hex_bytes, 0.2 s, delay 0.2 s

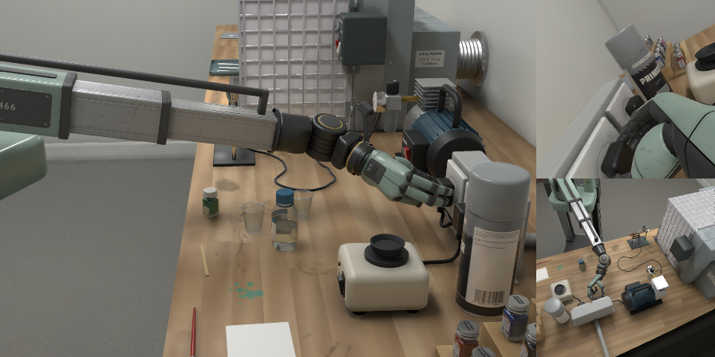R 302 469 1063, 92 38 5, 4 1 -100, 33, tips 14 20 124, 23 68 125, 6 68 125, -10 43 55. Camera 1442, 0 39 92, 100 1 0

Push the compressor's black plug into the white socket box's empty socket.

7EE8007D8800800800CB27C86438908118CD8497FB8DB857800800800
